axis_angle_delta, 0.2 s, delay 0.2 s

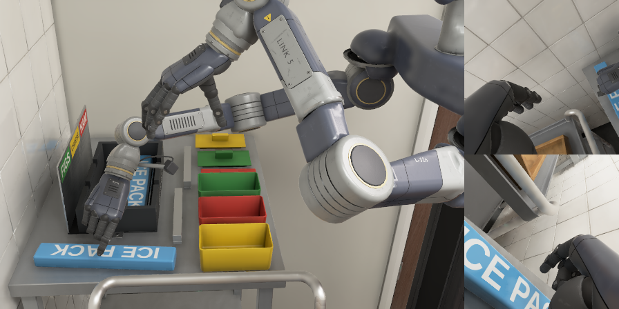R 699 -86 61, 31 2 -95, 22 97 9, 37, tips 15 11 125, 15 82 125, 7 43 74, -10 40 66, -21 39 59. L 535 50 389, 0 0 -100, -100 0 0, 96, tips 15 12 123, 21 -106 124, 4 -106 125, -13 -107 122, -28 -104 102. Base. Camera 623 802 754, -19 -85 -49, -98 20 2

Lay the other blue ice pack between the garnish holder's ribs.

right position: 0.0 -0.2 -2.1; rotation: 0.06 0.16 -0.99 0.4; gripper: 3.8; thumb: 0.0 -0.1 0.0; index: 0.0 0.1 0.0; middle: 0.0 0.0 0.0; little: 0.0 0.0 0.0
left position: 0.0 0.0 0.0
